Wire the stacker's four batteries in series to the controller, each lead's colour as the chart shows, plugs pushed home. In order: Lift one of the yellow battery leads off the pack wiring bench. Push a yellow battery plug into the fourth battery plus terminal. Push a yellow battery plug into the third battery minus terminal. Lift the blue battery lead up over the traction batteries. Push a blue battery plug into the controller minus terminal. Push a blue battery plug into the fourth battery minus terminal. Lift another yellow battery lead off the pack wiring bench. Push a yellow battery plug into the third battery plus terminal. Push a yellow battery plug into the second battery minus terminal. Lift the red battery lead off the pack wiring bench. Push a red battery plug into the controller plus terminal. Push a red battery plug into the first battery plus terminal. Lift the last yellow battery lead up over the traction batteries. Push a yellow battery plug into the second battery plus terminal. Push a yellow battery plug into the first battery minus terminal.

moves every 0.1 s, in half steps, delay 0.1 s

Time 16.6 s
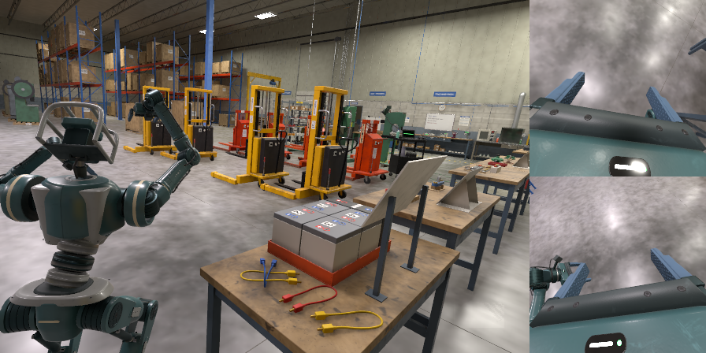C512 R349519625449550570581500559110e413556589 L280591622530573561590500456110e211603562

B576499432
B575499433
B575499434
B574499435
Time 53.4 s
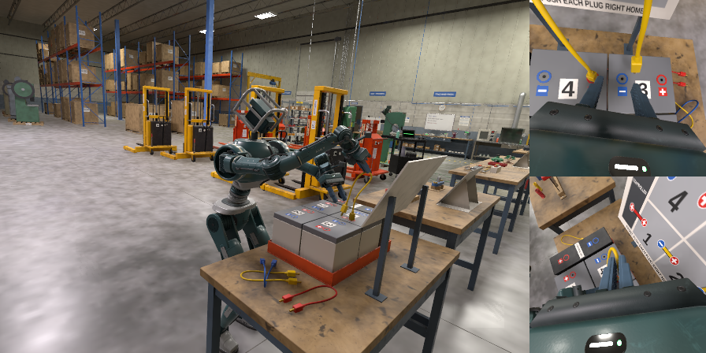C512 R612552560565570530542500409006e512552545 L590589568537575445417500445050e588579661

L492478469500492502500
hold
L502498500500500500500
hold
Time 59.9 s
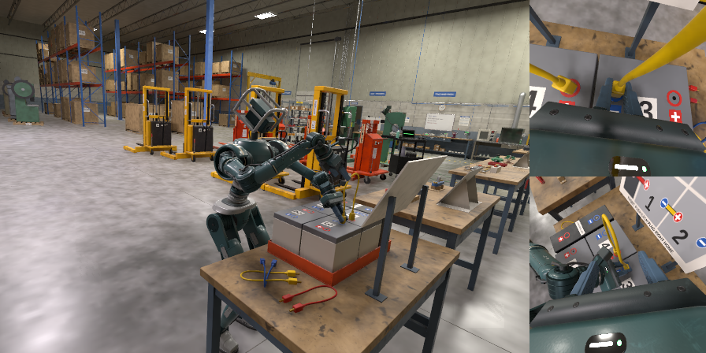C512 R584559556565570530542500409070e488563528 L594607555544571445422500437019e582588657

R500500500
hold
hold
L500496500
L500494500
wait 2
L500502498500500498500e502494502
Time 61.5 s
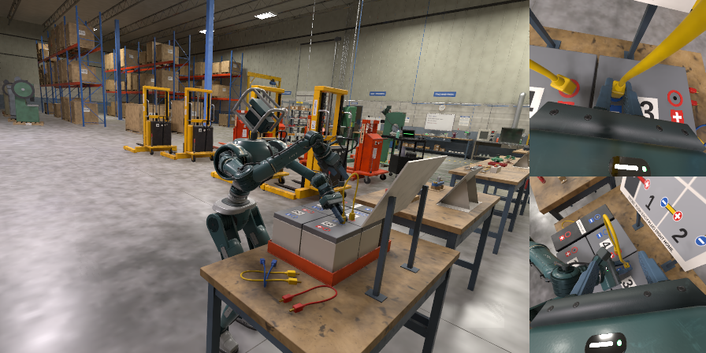C512 R583559556565570530542500409070e486562528 L594608555546567442422500437019e583589658

L498504502
L496498503
L496494503
hold
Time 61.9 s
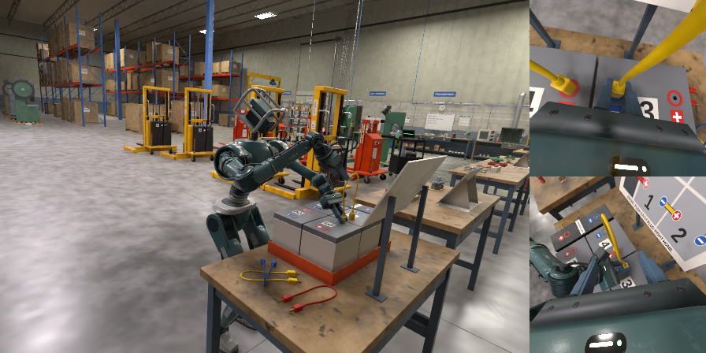C512 R584559555565570530542500409070e486562528 L594608555546567442422500437019e583589658

hold
R485478505 L496494503500500500526
R470456512
R455438521502500498500
R446436528 L498500502
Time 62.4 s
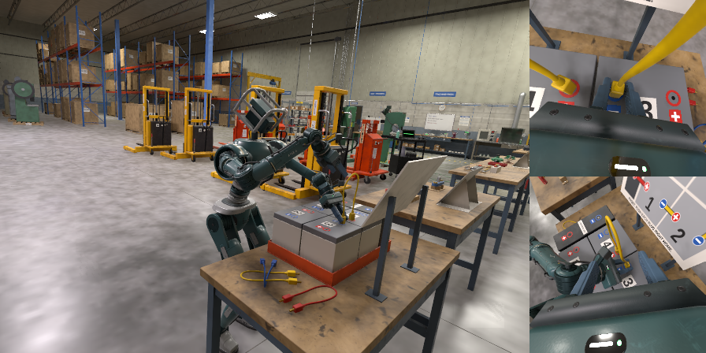C512 R581555556565570530542500409070e486560528 L593607555546567442422499437030e583589658

R438448536500502500500 L490486514
R435472545 L479468530
R451520542 L470452548502498500500
R469564530 L473448562502496502500
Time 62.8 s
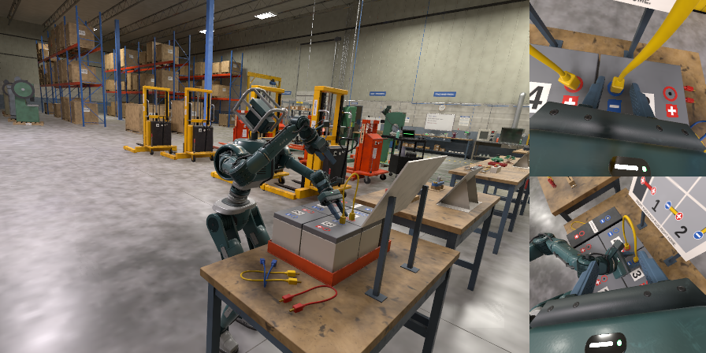C512 R568544564566569529541499409070e480556526 L591603559546567442422500437045e584588660

R481578518500496502500e462536491 L498462576503494504500e527488544
R488564512 L525480587505492505500e532492561
R496536509 L541490590505496505500
L549496586505500503500
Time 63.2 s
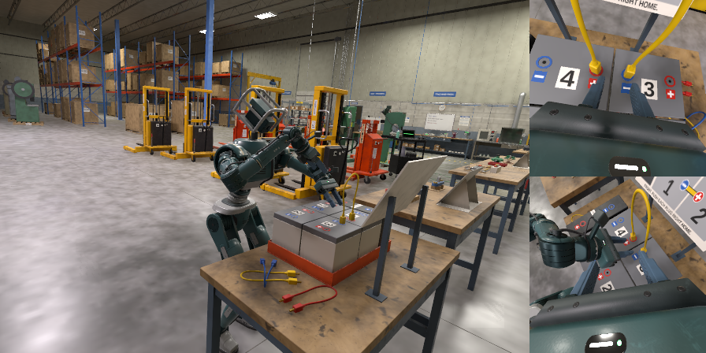C512 R563558569565570530542500409070e473563524 L590595574547569445424500434045e589586669

L553498586503504504500
L554500581502508502500
L558504579500508498500
L561506574497502496500
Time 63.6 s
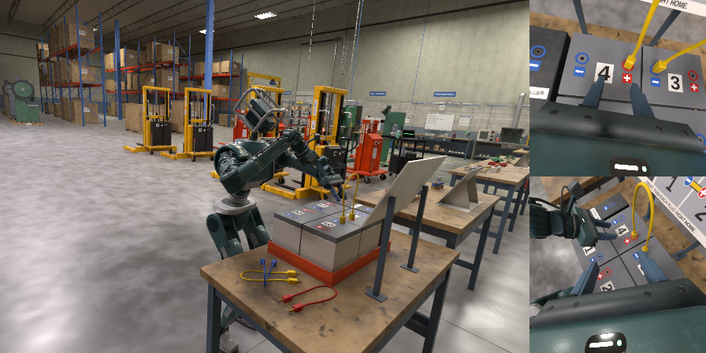C512 R563559569565570530542500409070e472563524 L600594593544571445422500437045e594587688

L553506563495498497500
L541506547495498497500e496494566
L525504526e497494537
L508502509
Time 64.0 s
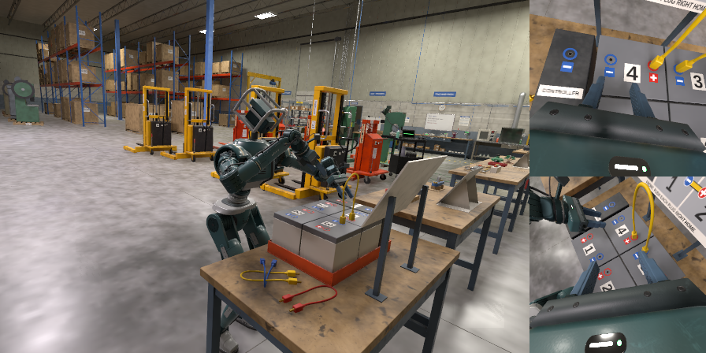C512 R563559569565570530542500409070e473563524 L611595606546568443422500437045e593587706

hold
hold
hold
B500502499
B501506497
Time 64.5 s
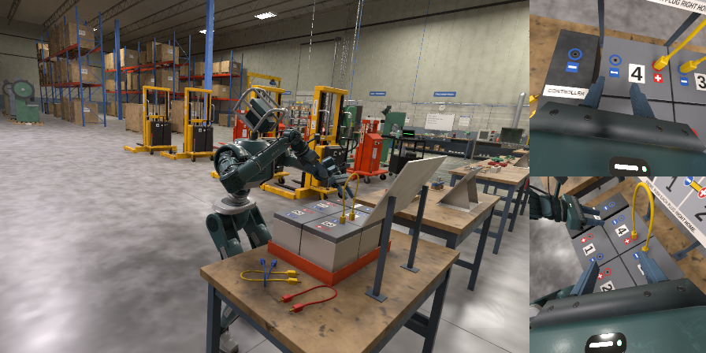C512 R563559569565570530542500409070e472563524 L612595607546568443422500437045e593587708

B502511495
B502516493
B502520491
B503523489
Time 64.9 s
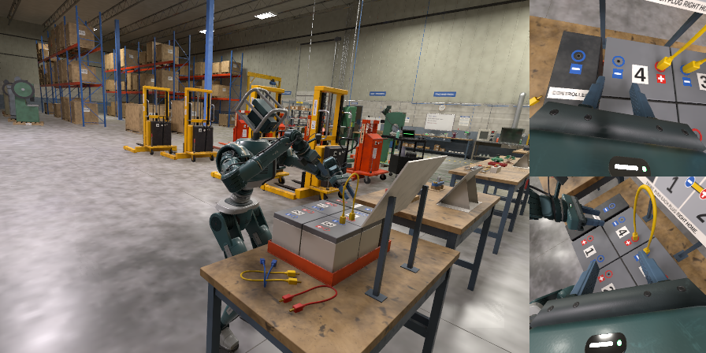C512 R565559572565570529541500409070e473563527 L615595609545568442421500438045e597587709

B504526487
B505530486
B505533485
B505535484
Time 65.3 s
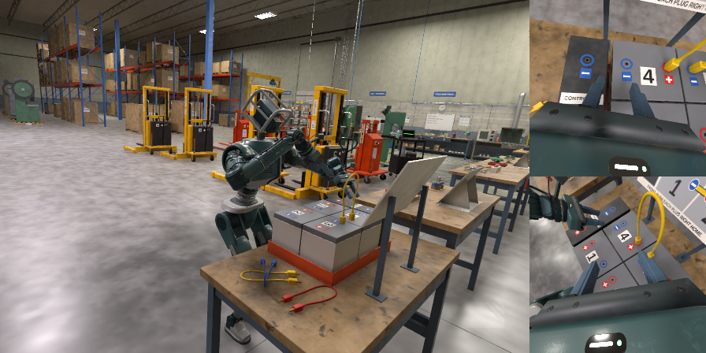C512 R569559577567570526537500407070e476563536 L621595613543568440419500441045e606587713

B505536483
B505537482
B505538482
B506538482
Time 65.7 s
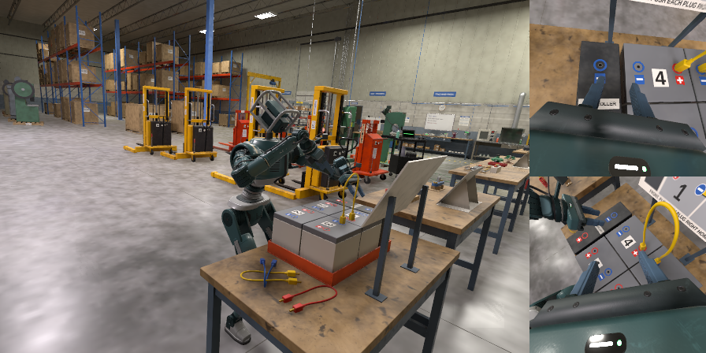C512 R576559585568570523532500405070e481563548 L629595617540568438416500446045e619587719

B506537482
B505536483
B505535484
B505533485
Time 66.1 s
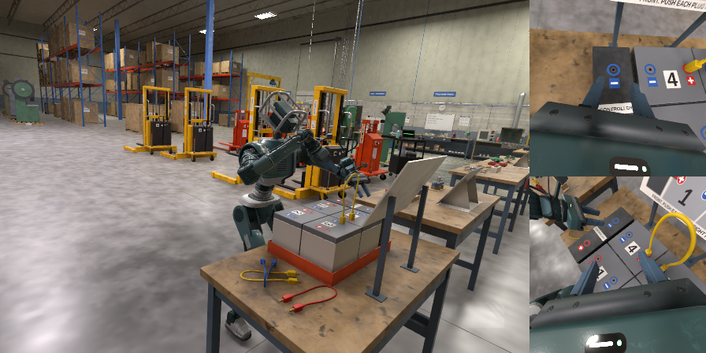C512 R583559592569570519527500404070e486563560 L638595621537568436413500450045e633587723

B504530485
B504527487
B503524489
B503520491
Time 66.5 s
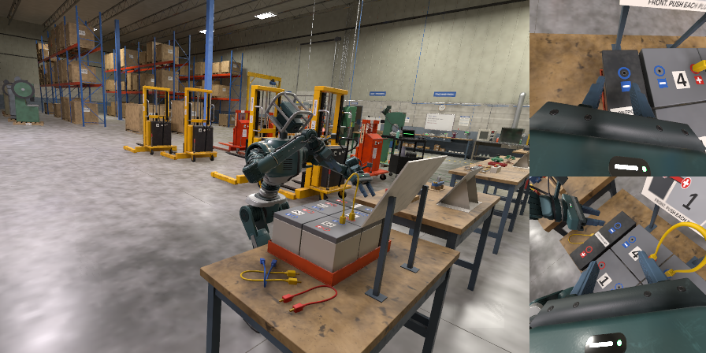C512 R588559597570570516523500403070e491563570 L645595624534568435411500454045e645587726

B502516492
B502511494
B501507497
hold
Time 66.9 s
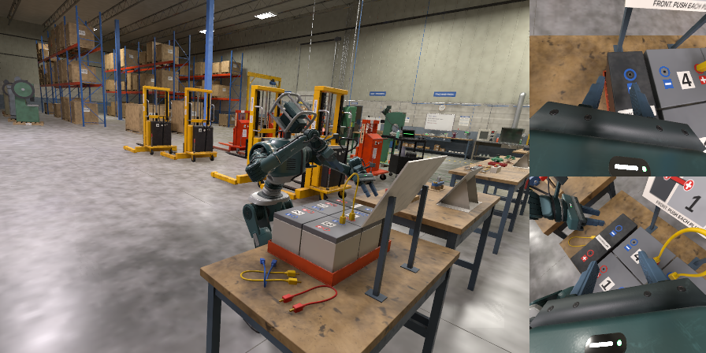C512 R591559600570570515521500402070e493563575 L648595626533568434410500456045e652587728

hold
hold
hold
hold
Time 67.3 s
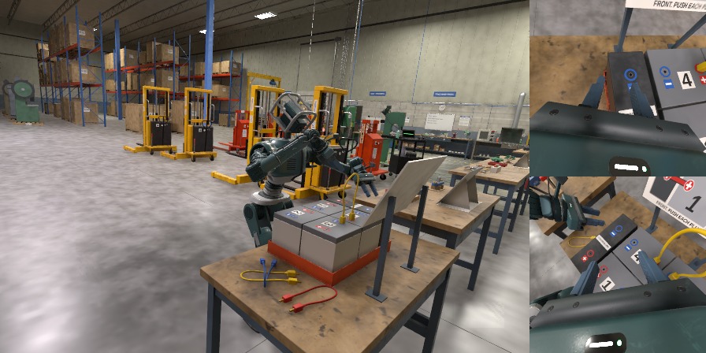C512 R592559600570570515521500402070e494563576 L649595626533568434410500456045e652587728

R488514480500508498466 L500476480507514503505
R475530456501518496500 L498452460513526506500
R463544434502528491500 L497440450517532505500
R457552421500534490500 L498444456515532505500
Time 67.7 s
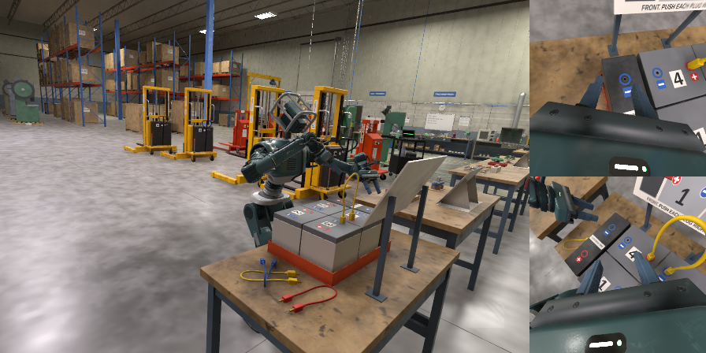C512 R588563593573568509512500401052e488565576 L648589620523573435405500467050e653583723

R454556417498536490500 L499464474509520504500
R452556416500536492500 L500486492
R452554416501536494500 L500500500
R451552414499538494500
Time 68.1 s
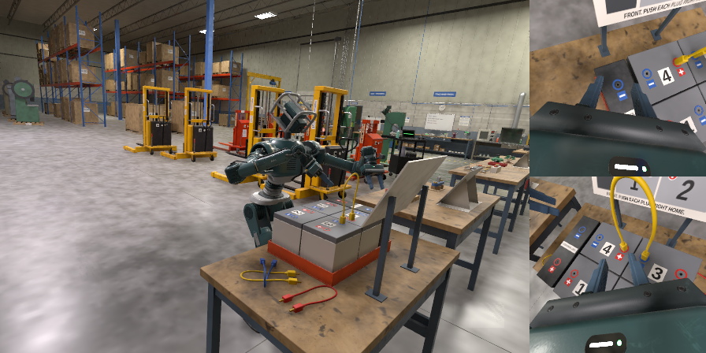C512 R578575576577563489486500401036e469569581 L648582616513577437402500479050e653577715

R449550414497538496500
R450548416498536500500
R450546416500536502500
R452544416502538502500
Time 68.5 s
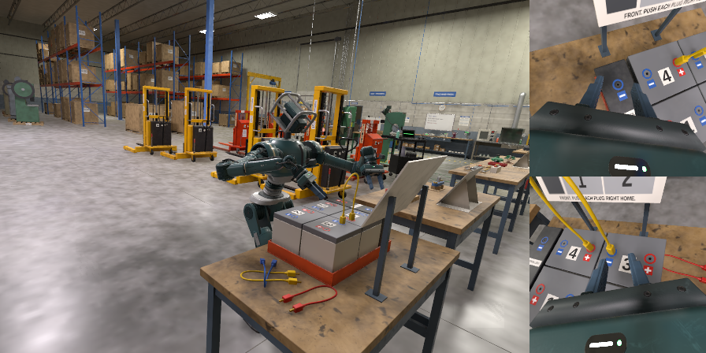C512 R568586557572561468460500409036e457568587 L648582616513577437402500479050e653577715

R450542416503538504500
R450540418503538506500
R450538420503538506500
R449538424503536506500
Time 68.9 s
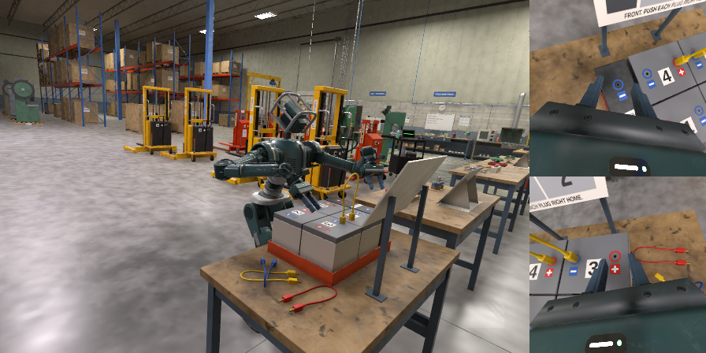C512 R557594539559564451436500423036e454568589 L648583616513577437402500479050e653577715

R448538428505536505500e504500497
R445540433505536505500
R441542438505538503500
R437548445507538505500
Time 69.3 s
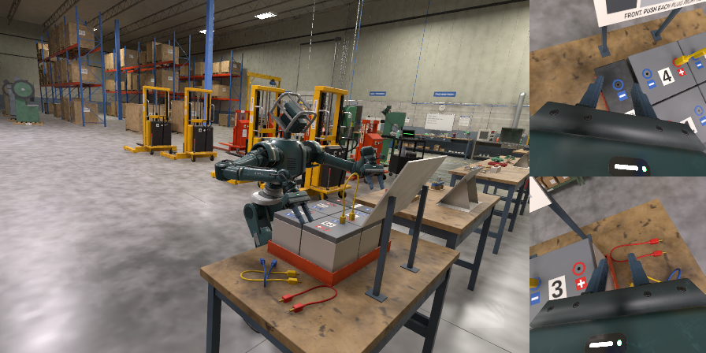C512 R548601525544567440420500440036e455568588 L648583616513577437402500479050e653577715

R432550452507536505500
R427552459507536503500
R421558468507536503500
R418562477507536503500
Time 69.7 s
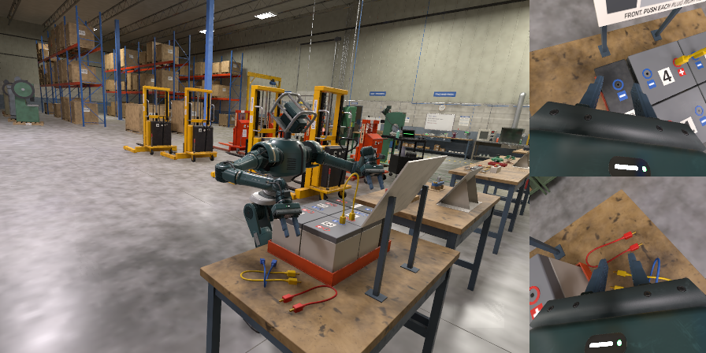C512 R533612515525571435407500464036e455570589 L648583616513577437402500479050e653577715

R415564481507538503500
R418562485506536501500
R429554489506530501500
R444542492506524501500
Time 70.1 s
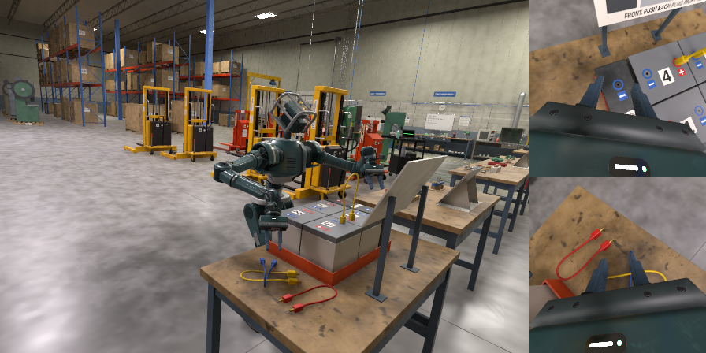C512 R514627510504575434400500494036e453571590 L648583616513577437402500479050e653577715

R469524498
R490508500500504500500
hold
hold
